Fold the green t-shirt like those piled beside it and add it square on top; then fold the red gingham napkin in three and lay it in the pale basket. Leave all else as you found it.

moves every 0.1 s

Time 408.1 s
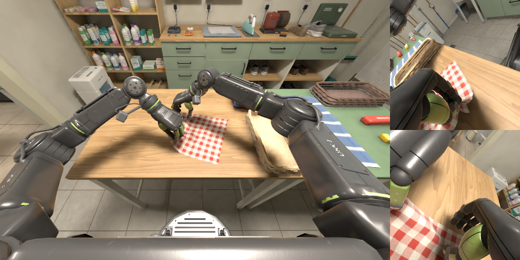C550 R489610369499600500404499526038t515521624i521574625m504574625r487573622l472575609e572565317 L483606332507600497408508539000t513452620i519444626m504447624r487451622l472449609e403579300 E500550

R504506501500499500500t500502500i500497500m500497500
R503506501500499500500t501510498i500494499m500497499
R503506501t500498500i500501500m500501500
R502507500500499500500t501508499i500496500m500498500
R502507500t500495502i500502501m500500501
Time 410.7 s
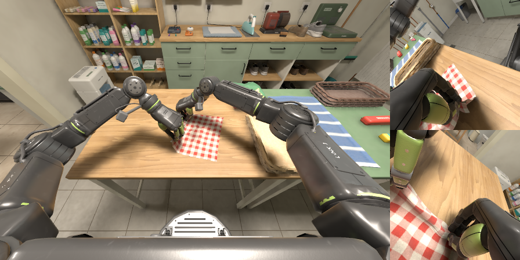C550 R491618370499600500403499524001t516541622i521557624m504559624r487556622l472558609e572568317 L483606332507600497408508539000t513452620i519444626m504447624r487451622l472449609e403579300 E500550

Rr500499500l500499500
Rt500497501
Rm500500501r500498500l501499500
Rr500499500
R503502499t499497501i500502501m500501501r500502500l500502500
R504502498t499501502i500498501m500496501r500494500l500495500
Rt499501501r500494500
R503503499t500503500i500495500m500495500r500493499l500494500
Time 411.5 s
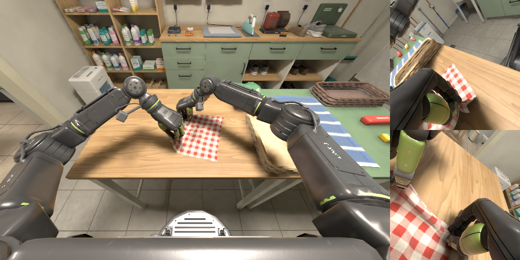C550 R492617369499600500403499524003t515538624i521556626m504557625r487552622l472555610e572568317 L483606332507600497408508539000t513452620i519444626m504447624r487451622l472449609e403579300 E500550

Rt500505500i500494500m500494500l500496500
Ri500494499m500494500
Rt500505500i500493498m500494500
Rt500505498m500498499
Rt502519493i499491497m501495497
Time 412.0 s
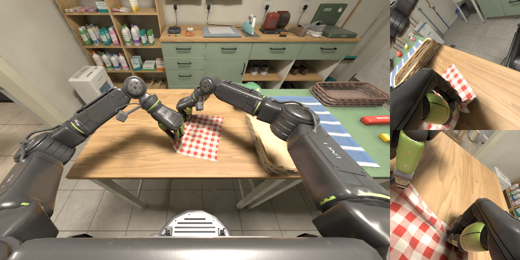C550 R492617370499600500403499524000t515540625i521549625m504549626r487547621l472549610e572568317 L483606332507600497408508539000t513452620i519444626m504447624r487451622l472449609e403579300 E500550

Rt504532485i498484493m501492495
Rt505537481i498481491m501490495
hold
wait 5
R502502499
R502500498
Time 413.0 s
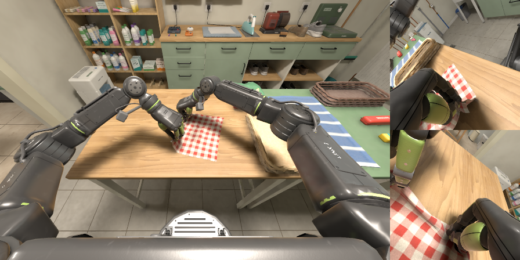C550 R492617370499600500403499524000t513546624i521549625m505549625r487547621l472549610e572568317 L483606332507600497408508539000t513452620i519444626m504447624r487451622l472449609e403579300 E500550

R503497498
R504494498
R503491498m500490494
R503491497
R503491498
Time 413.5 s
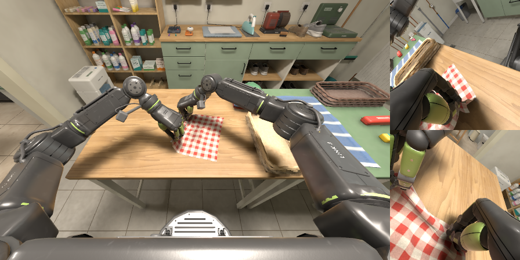C550 R493615369500600500403500524000t513546623i521548625m505549626r487547621l472549610e574567316 L483606332507600497408508539000t513452620i519444626m504447624r487451622l472449609e403579300 E500550

R503491498
R503491498
R503492498
R503493498
R502495499
